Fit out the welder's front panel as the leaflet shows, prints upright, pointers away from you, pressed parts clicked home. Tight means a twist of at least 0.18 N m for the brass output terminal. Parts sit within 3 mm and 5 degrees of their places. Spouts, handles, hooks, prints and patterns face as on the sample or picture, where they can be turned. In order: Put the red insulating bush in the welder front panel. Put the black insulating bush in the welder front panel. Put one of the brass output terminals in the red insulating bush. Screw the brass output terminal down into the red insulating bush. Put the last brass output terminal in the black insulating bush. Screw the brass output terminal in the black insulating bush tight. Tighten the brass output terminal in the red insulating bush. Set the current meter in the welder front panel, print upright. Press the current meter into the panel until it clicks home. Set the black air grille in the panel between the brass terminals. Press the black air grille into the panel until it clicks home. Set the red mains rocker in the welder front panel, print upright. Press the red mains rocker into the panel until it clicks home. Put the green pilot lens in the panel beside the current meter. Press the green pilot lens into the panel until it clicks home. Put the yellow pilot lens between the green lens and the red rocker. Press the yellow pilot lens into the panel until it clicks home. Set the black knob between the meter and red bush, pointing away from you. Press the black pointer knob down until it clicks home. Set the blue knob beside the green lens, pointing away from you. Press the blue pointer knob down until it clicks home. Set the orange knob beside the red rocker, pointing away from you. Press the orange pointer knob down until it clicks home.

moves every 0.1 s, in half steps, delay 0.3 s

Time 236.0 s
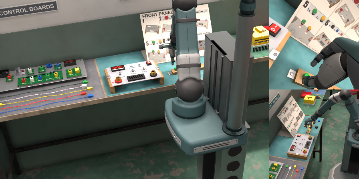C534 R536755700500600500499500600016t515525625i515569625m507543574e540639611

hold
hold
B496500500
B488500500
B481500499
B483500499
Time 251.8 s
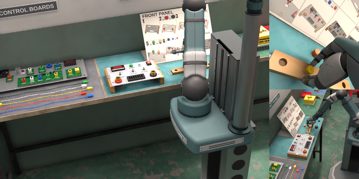C534 R554768707500600500508500600011t515529625i516566626m506544574e551647623

Rt500505500i499500500
Rt500504498i501495498
Rt501510496i502488496m500500497
Rt501516494i503481494
Rt501517494i503481494m500500497
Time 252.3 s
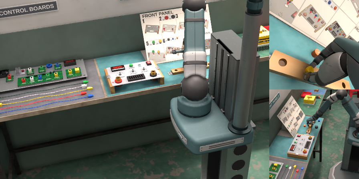C534 R554768707500600500508500600005t515534625i515564626m506544575e551647623

Rm500500497
Rm500500497
Rt502517494m500500497
Rm500500497
hold
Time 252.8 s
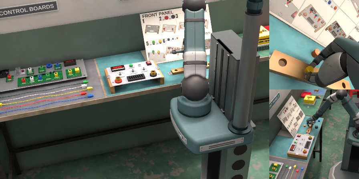C534 R554768707500600500508500600003t515534624i516562626m506544570e551647623

Rm500500497
R498488500
R498474500m500500497
R496460499
R490454500500498500500
R465450500500492500500i502482493m500501499
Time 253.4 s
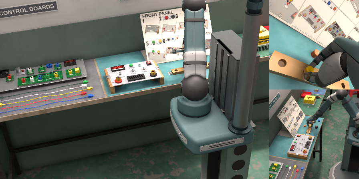C534 R554766707500600500508500600003t515534624i516562626m507544565e551646622

R437450502500486500500
R412462504500482500500
R396478505500480500500
R388488504500478500500
R384490503500478500500
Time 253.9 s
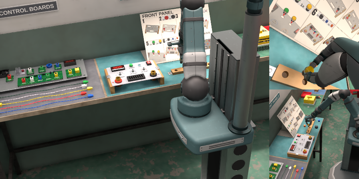C534 R540754707500600500497500600004t515534624i515562625m507545563e546640615

R384490503500478500500
R384492503500478500500
R384492503500480502500
R386494501500480502500
R394502501500482500500
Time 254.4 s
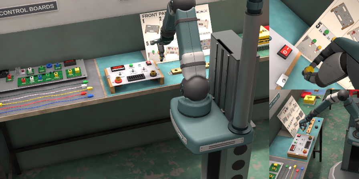C534 R514751708501600500479500598004t515534624i515562625m507545563e537641615

R407510501500484500500
R437522500500490500500
R467526501
R488518498502498502500
R494506499
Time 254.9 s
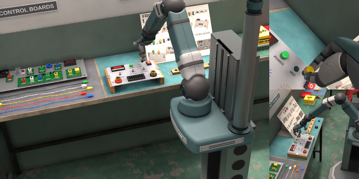C534 R490753708501600499465501594004t515534624i515561625m507545563e528645618

hold
hold
hold
R500502498502500500500
R500504498506500501500
R500506500
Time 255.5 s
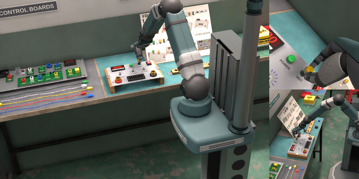C534 R488755709500600500464500593004t515534624i515561625m507545563e527647619

R500506500
R500506500
R500506500
R500506500
R500508500
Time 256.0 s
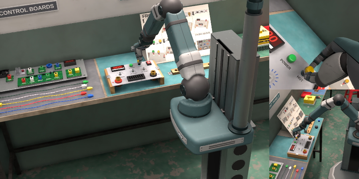C534 R488757708499600502464498593004t515534624i515561625m507545563e526647620

R500510500500500500500
R500510500
R500510500
R500510500
hold
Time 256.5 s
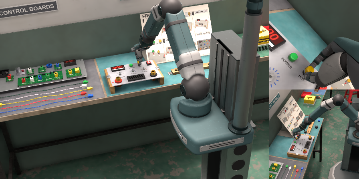C534 R488759709499600502464497593004t515534624i515562625m507545563e526648621

hold
hold
Rt502513496i502486496
Rt501504499i501495499
Rt500499500i500501500
Rt500497500i500503500
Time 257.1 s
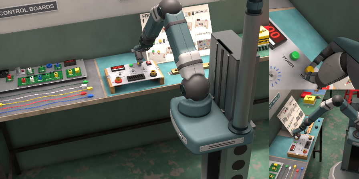C534 R488760709499600502464497593004t515534624i515562625m507545563e526649621

Rt500495500i500504500
Rt500493500i500505500m500498503
Ri500502499m500499504
Rt500497500m500499509
R500498500m500500506
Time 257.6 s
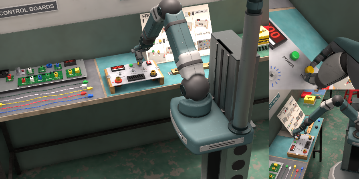C534 R488760709499600502464497593012t516529624i515567626m507544564e526649621

R500490500m500500505
R500482500t500505500i500497500m500500503
R500478500498500500500
R500480500494500499500
Rt500502500i500497500
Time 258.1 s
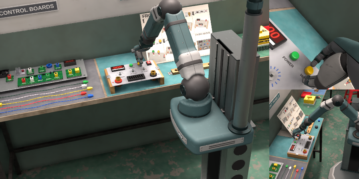C534 R488759709499600502464497593014t515526624i515567625m507543572e526648621

hold
Rt500503499
R500500500t500504500i500497500
hold
R500500500500500500500i500497501
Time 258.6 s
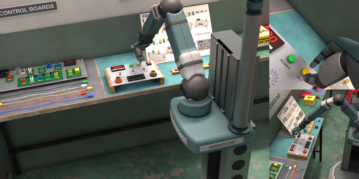C534 R488756709500600500464500593006t516532624i516563625m507543574e526647620

Rt499503500i500497500
Ri500496500
Rt500506498i501494498
Rt500501500i500498500
Rt501505499i501495499
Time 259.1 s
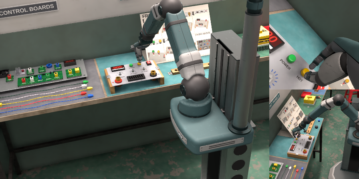C534 R488756709500600500464500593000t515536624i516559625m507543574e526647620

Rt501510496i502490496m500500497
Rt500501500i500498500m499500500
R500502500t499496501i499504501
R500508500m500500502
R500512500
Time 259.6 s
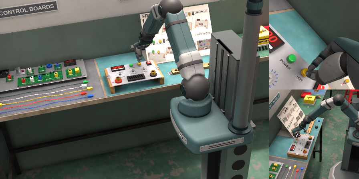C534 R488756709500600500464500593000t516541623i517553624m506543572e526647620

R500512500t500499501
R500510500
R500514498
R500518498i500501501
R500522498
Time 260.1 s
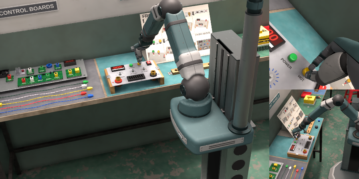C534 R488758709500600501464499593000t515537625i516556625m506543574e526648621

R501526496
R503532496
R503536496
R501538496i500503501
R501540494t501501499i499504501
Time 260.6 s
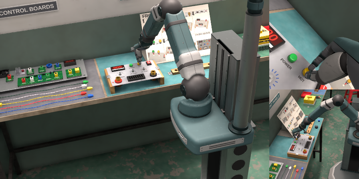C534 R488759709499600502464498593000t515537625i516555625m506543574e526649621

Ri499504502
Rt501502499i499504502
Ri500502501
Rt501508498i500496498m500500499
R503532494t501511497i501493497m500500497
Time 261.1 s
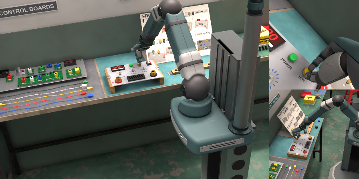C534 R488759709499600502464497593000t515536624i516554625m506543574e526649622

R503520494
R501510494i501493497
R501500494t501504499i500498499m500500501
R507488493t501490500i499511500m500500502
R513474492498502500500t500475501i499522500m500500502
R535470484500508502500i499522500m500500502
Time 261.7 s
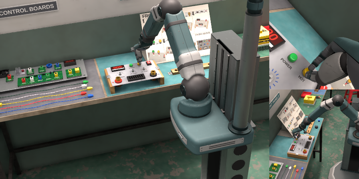C534 R488759709499600501464499593000t515540623i516555625m506543571e526648621

R565482474497516504500i500513500
R582496467497524508500t500495500
R582504467496532512500
R576508470497534516500
R571510473497536516500
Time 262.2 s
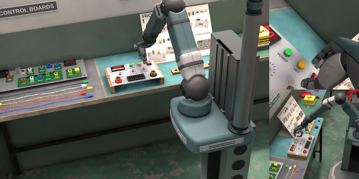C534 R498754705498600499472500596029t515517624i515578625m506543574e532642615

R567512473499536516500
R565512472499534516500
R566512470501534516500
R568512469503536517500
R573514463503536517500
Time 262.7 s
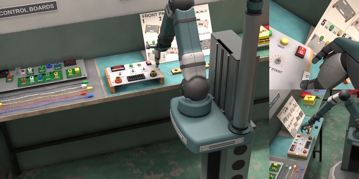C534 R515756697483599501503500600030t515516624i515578625m506543574e539638611

R580514458504536515500
R584514457504534513500
R588514458503530507500
R579512462500522502500
R559508471500514500500
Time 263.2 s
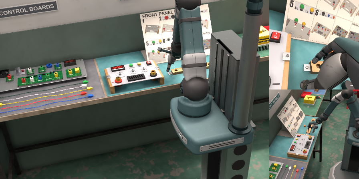C534 R533759688470595511535500594030t515516624i515578625m506543574e545636607

R537506484500508498500
hold
hold
R502500500
hold
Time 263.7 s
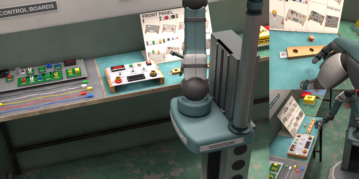C534 R548761681470594517548500588030t515516624i515578625m506543574e550635606

hold
B499500500
B490500500
B475500500
B460500500
B452500500
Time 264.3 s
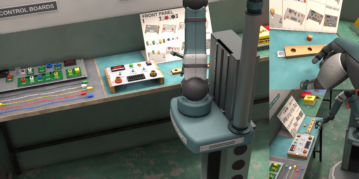C534 R550761681471594517548499588030t515516624i515578625m506543574e551635606

B452500500
B461500500
B477500500
hold
hold
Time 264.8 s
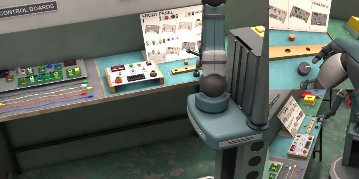C534 R571762687470594517548500588030t515516624i515578625m506543574e572635611

hold
hold
hold
hold
R486512512500496500500
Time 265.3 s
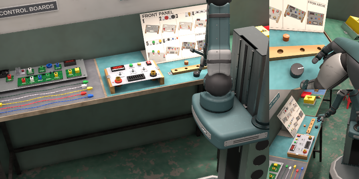C534 R573762687470594517548500588030t515516624i515578625m506543574e574635612

R476524524500494500500
R471538530500494500500
R476544522500494500500
R486540512
R495530505
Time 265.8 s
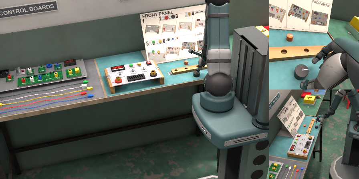C534 R568767691470594515545500589030t515516624i515578625m506543574e573638618

R498518500
hold
hold
Rt501506500i500495500
hold
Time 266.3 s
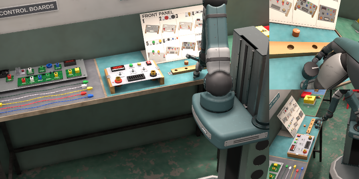C534 R567773692469594515544500590030t515516624i515578625m506543574e572643625

Rt500505500
Rt500504500i500496500
Rt500503500i500496500
Rt500503500
Rt500499500i500501500
Rt500503499i500497499m500500499
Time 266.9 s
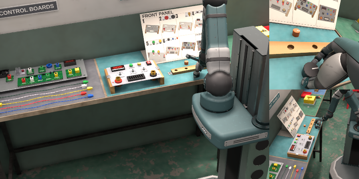C534 R567773692469594515544500590020t515523624i515572625m507543574e573643624

Rt500507499i500493499m500500497
Rt501510498i501490498
Rm500500497
Rt500510498i501491498m500500497
Rm500500497
Rm500500497
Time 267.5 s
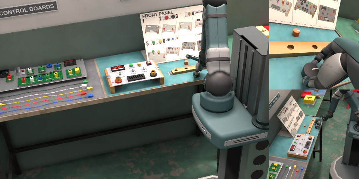C534 R567773692469594515544500590017t515525624i515570625m507543571e573643624

Rt501509498m500500497
hold
R500500502499494496500m500500497
R500500502496488489500
R498500502494480485500
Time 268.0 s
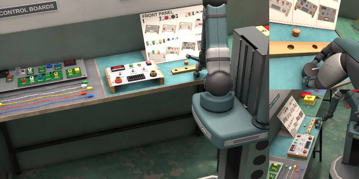C534 R567773692469594515544500590017t515525624i515570625m507543567e573643624

R498500502493476483500m500501498
R497502504493474481500
R495502503493472481500
R496502501495470479500
R496502501497470479500
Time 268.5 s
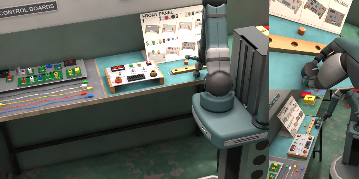C534 R567773693482598505525500597017t516525624i515570625m507544563e572642624

R494502501497470479500
R494502499497470479500
R496502499499470480500
R496502499502470478500
R496502499502468478500
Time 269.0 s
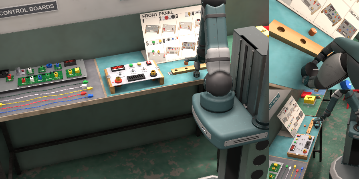C534 R567773693499600500501500600017t516525624i515570625m507545563e571642624

R494502497501470480500
R494502497503476482500
R496502497504480487500t499507499i501493499
Rt500502500i501498500
R500500500500496498500t500499500i500501500
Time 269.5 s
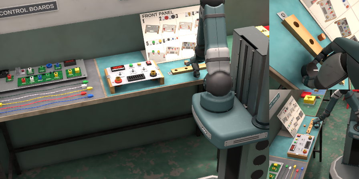C534 R566773693517599504475500597017t516525624i515570625m507545563e570642623

Rt501497500i500503500
Rt501495500i500505500
R500498500500500500500t500493500i500506500m500499505
R500498500i500504500m500500506
Rm500500506
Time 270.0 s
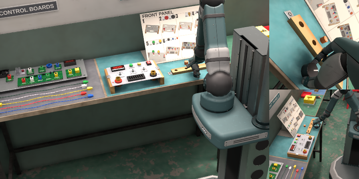C534 R566773693520598506470500595022t516522624i515574625m507545563e569642623

R500500500499504504500m500500506
R502500498499512508500t499499500m500499505
R504498499498518512500
R504498499497522516500
R502498500497524518500
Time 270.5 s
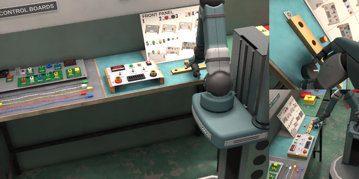C534 R566773692518598505474500596029t516516624i515578625m507543572e570642623

R502500500497526518500
R504500501497522516500
R504500501498518512500
R502500500501512508500
hold
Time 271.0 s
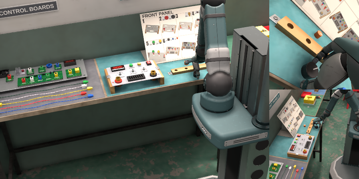C534 R567773692504600500494500600029t515516624i515578625m507543574e571642623

R500500498500500500500
Rt500504500i500497500
Rt500505500i500496500
Rt500505500i500496500
Rt500504500i500496500
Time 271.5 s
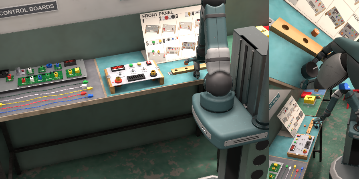C534 R567773692500600500499500600028t515517624i515577625m507543574e571642623

Rt500504500i500496500
Ri500496500
Rt500504500i500496500
Rt500502500i500498500
Rt500510498i501490498m500500498
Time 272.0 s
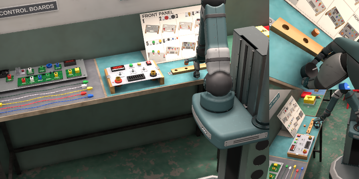C534 R567773692500600500499500600020t515523624i515571625m507543574e571642623

Rt501517495i502483495m500500497
Rt502520494i503481494m500500497
Rt502521494i503480494m500500497
Rm500500497
Rm500500497
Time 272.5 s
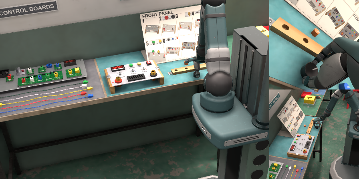C534 R567773692500600500499500600016t516525624i515569625m507543571e571642623

Rm500500497
R500498500
R500484500m500500497
R498466500
R490440498500498500500
R480418499500496500500m500501498
